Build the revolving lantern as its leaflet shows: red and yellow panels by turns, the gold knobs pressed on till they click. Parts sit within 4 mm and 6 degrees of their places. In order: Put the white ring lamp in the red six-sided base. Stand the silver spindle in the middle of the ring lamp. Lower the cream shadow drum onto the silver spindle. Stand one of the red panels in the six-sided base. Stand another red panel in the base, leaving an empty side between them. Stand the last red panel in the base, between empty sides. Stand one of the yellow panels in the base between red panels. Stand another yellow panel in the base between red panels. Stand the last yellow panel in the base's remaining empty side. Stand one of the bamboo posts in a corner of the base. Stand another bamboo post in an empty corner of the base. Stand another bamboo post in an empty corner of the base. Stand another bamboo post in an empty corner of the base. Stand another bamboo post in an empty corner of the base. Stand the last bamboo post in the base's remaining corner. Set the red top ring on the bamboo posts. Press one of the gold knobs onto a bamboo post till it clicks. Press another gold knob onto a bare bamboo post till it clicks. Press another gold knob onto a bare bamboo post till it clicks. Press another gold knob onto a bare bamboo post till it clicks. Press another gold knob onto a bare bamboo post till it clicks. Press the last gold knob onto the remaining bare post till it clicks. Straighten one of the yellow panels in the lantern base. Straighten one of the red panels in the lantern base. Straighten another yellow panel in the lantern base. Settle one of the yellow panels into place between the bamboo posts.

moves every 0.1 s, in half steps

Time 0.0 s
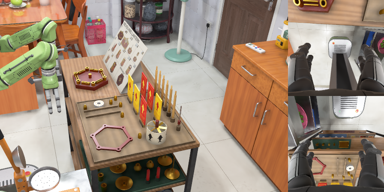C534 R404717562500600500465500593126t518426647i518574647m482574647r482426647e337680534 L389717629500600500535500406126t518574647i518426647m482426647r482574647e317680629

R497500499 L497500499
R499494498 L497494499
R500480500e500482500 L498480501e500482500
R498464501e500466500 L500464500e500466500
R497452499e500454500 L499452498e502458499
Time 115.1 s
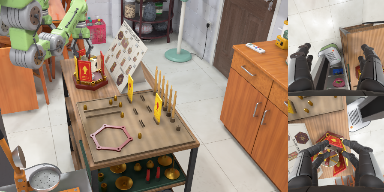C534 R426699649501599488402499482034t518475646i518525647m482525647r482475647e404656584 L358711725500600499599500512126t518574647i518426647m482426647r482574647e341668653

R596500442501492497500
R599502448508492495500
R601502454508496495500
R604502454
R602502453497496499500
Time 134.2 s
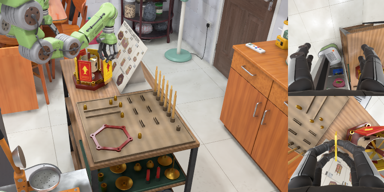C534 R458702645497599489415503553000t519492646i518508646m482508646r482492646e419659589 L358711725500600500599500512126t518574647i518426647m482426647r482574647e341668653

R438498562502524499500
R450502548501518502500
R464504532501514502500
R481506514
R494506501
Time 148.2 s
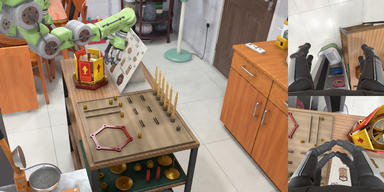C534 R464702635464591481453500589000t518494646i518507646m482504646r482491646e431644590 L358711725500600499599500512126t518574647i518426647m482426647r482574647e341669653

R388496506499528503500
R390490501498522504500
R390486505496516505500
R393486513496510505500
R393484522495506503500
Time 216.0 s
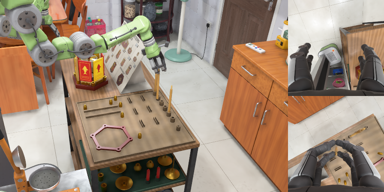C534 R530699613542590494486500401000t518493646i518506646m482509647r482491647e438651576 L358711725500600500599500512126t518574647i518426647m482426647r482574647e341670653

R402486533499500503500
R397484536498504504500
R398480540496508505500
R401480545498512504500
R403482549498514504500
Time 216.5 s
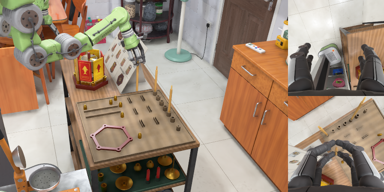C534 R504694623541591491481499402000t518493646i518506646m482509647r482491647e423654577 L358711725500600500599500512126t518574647i518426647m482426647r482574647e341670653

R404488550498514501500
R403494553500514500500
R410500561500512500500
R424504575498506501500
R437502589
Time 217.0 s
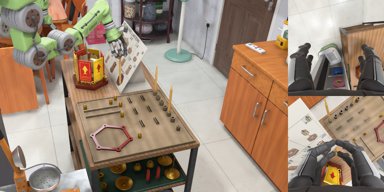C534 R478693642540591486471498404000t518493646i518506646m482509647r482491647e414653584 L358711725500600500599500512126t518574647i518426647m482426647r482574647e341670653

R445494593499500503500
R452490596501502502500
R454490597503506498500
R453496595505508497500
R451502595506510499500
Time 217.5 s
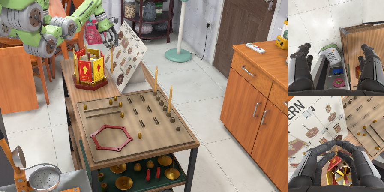C534 R465692669540590484466498406000t518493646i518506646m482509647r482491647e413644604 L358711726500600500599500512126t518574647i518426647m482426647r482574647e341670653

R446504588506510499500
R442506576504510500500
R446506557503508501500
R455504537503506501500
R471506518
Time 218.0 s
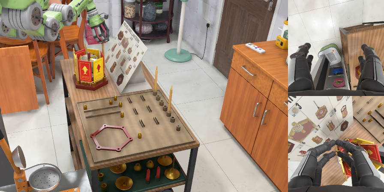C534 R451694685539590482458500409000t518493646i518506646m482509647r482491647e409635620 L358711726500600500599500512126t518574647i518426647m482426647r482574647e341670653

R486508504501500502500
R496506498
R501504497
hold
R500500496
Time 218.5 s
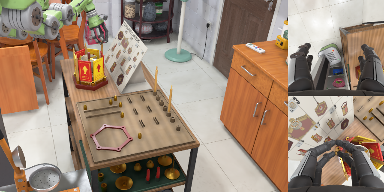C534 R450695686538591482459499409000t518493646i518506646m482509647r482491647e408634622 L358711725500600500599500512126t518574647i518426647m482426647r482574647e341670653

hold
hold
hold
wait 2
R500498493
hold
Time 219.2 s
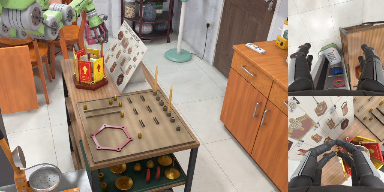C534 R450695686538591482459499409000t518493646i518506646m482509647r482491647e408635621 L358711725500600500599500512126t518574647i518426647m482426647r482574647e341670653

hold
hold
hold
hold
R492496486
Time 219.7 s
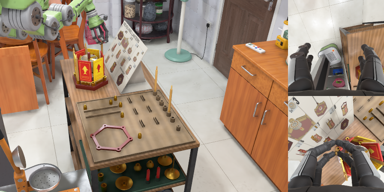C534 R450695685538591482459500409000t518493646i518506646m482509647r482491647e408635621 L358711726500600500599500512126t518574647i518426647m482426647r482574647e341670653

R485496479501500502500
hold
R495500492
hold
R498502497
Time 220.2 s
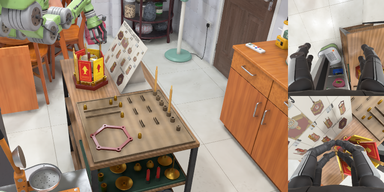C534 R448695683538591482459500409000t518493646i518506646m482509647r482491647e407638618 L358711725500600500599500512126t518574647i518426647m482426647r482574647e341670653

hold
hold
R500498496
hold
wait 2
R500500496503500501500
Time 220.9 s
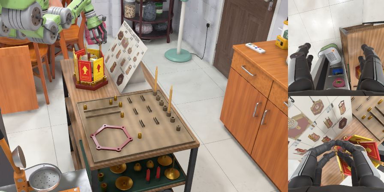C534 R448696683538591482459499409000t518493646i518506646m482509647r482491647e407638619 L358711725500600500599500512126t518574647i518426647m482426647r482574647e341670653

R501502497
R500508496
R498512497
R498518497
R501516497
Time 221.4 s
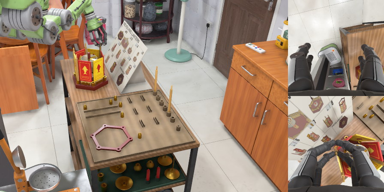C534 R448699683537591483458500409000t518493646i518506646m482509647r482491647e407640618 L358711725500600500599500512126t518574647i518426647m482426647r482574647e341670653

R500516496
R500518496
hold
hold
hold
Ri500497499
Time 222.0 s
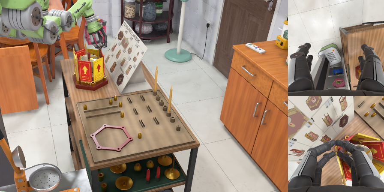C534 R449702684537591483459500409000t518493646i518506646m482509647r482491647e408641618 L358711725500600500599500512126t518574647i518426647m482426647r482574647e341670653

Rt500499500i500501500m500498499r500502499
Rt500493500i500508500m500505499r500495499
Rt500489501i500512501m500509500r500491500
Ri500511501m500509500r500491500
hold
Rt500498500
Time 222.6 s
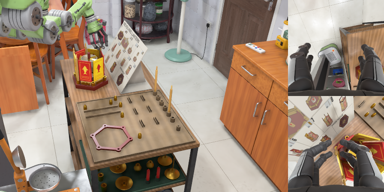C534 R449702684537591483459500409020t518482647i518518647m482518647r482482647e407641618 L358711725500600500599500512126t518574647i518426647m482426647r482574647e341670653

Rm500501500r500499500
R498496497
R498482497
R500466496
R506464487
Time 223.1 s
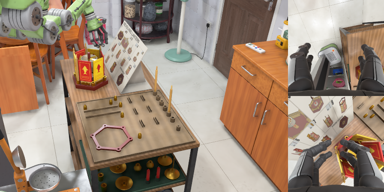C534 R448699684537591483459500409022t518481647i518519647m482519647r482481647e407640618 L358711726500600499599500512126t518574647i518426647m482426647r482574647e341670653

R515472479501502502500
R532482461501504502500e518500479
R551490442499504503500e524508464 Le501498502
R563496428500506504500
R571498421503506505500
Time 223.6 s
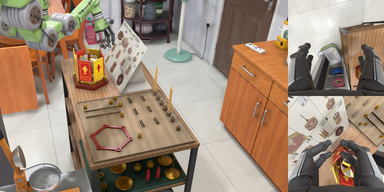C534 R461695670534593484455500411022t518481647i518519647m482519647r482481647e412642609 L358711725500600499599500512126t518574647i518426647m482426647r482574647e341669653

R572496420502506503500
R572498420500506504500
R573500421500506504500
R573500421500508504500
R572500420502508503500
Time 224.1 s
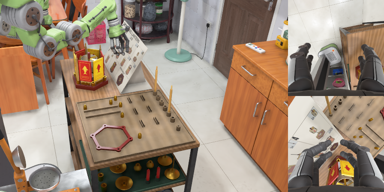C534 R481695650529594484450500413022t518481647i518519647m482519647r482481647e421647596 L358711725500600499599500512126t518574647i518426647m482426647r482574647e341669653

R572502420502506503500
R572502420502506503500
R572502420502506503500
R572504420502506503500
R572504420502506503500
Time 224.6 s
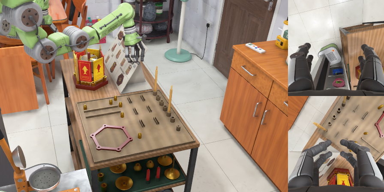C534 R502696629524596485445500416022t518481647i518519647m482519647r482481647e430649586 L358711725500600500599500512126t518574647i518426647m482426647r482574647e341669653

R572504420502506503500
R572504420502506503500
R572504420502508503500
R571506421504506502500
R572506422504506502500
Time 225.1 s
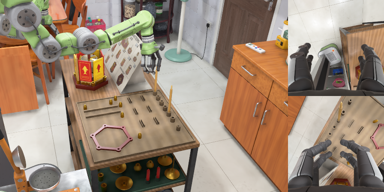C534 R522698608519597486441500420022t518481647i518519647m482519647r482481647e442647579 L358711725500600500599500512126t518574647i518426647m482426647r482574647e341669653

R572506422504506502500
R565508427503506501500
R556508435503504501500
R544508449501504502500
R530506465
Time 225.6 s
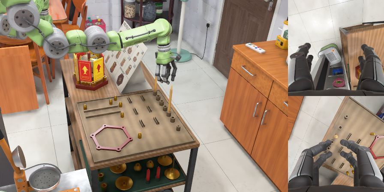C534 R538700592515598486437499423022t518481647i518519647m482519647r482481647e455642572 L358711725500600500599500512126t518574647i518426647m482426647r482574647e341669653

R514508482502502499500
R503506493
R497506499
hold
R497502499
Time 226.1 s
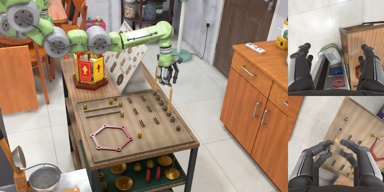C534 R539702591516598487436500423022t518481647i518519647m482519647r482481647e456642571 L358711725500600500599500512126t518574647i518426647m482426647r482574647e341669653

hold
hold
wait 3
R496498500
hold
R496498500
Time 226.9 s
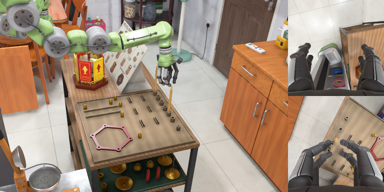C534 R539703591516598487436500423022t518481647i518519647m482519647r482481647e456643571 L358711725500600500599500512126t518574647i518426647m482426647r482574647e341669653

hold
hold
R499512498
R498526497
R498530497
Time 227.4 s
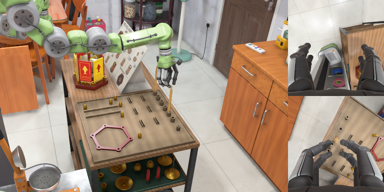C534 R539705591516598487436500423022t518481647i518519647m482519647r482481647e456644571 L358711725500600500599500512126t518574647i518426647m482426647r482574647e341669653

R498524497
R497514499
hold
hold
hold
Rt500503500i500497500m500497500r500503500
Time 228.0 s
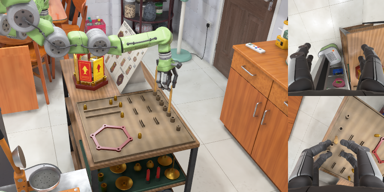C534 R539709591516598487436500423022t518481647i518519647m482519647r482481647e456645571 L358711725500600500599500512126t518574647i518426647m482426647r482574647e341669653

Rt500505500i500495500m500495500r500505500
Rt500505500i500495500m500495500r500505500
Rt500505500i500495500m500495500r500505500
Rt500505500i500495500m500495500r500505500
Rt500505500i500495500m500495500r500505500
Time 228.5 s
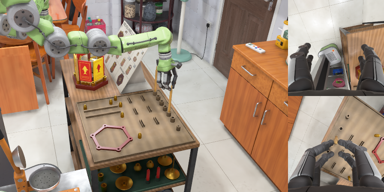C534 R539709591516598487436500423008t518488647i518512647m482513647r482487647e456645571 L358711725500600500599500512126t518574647i518426647m482426647r482574647e341669653

Rt500505500i500495500m500495500r500505500
Rt500501500i500499500m500495500r500506500
Rm500495500r500506500
Rt500505498i500493497m500496498r500504498
Rt500510496i500486495m500490495r500509495
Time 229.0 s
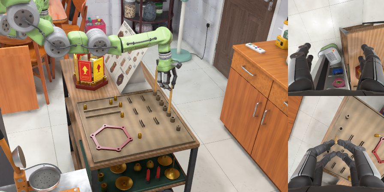C534 R539709591516598487436500423005t518490647i518511647m482507647r482493647e456645571 L358711725500600500599500512126t518574647i518426647m482426647r482574647e341669653

Rt500514494i500481491m500484491r500515491
R498496497t500514493i500480490m500484491r500516491
R498482497
R497466499
R490460504
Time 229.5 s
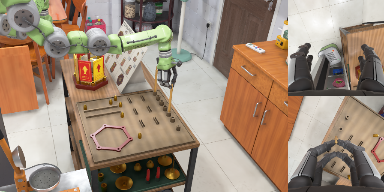C534 R539706591516598487436500423001t518492647i518509647m482505645r482495645e456644571 L358711725500600500599500512126t518574647i518426647m482426647r482574647e341669653

R480464510
R459470525500506500500
R437476539498512501500
R422482549498514501500
R412486552500514500500
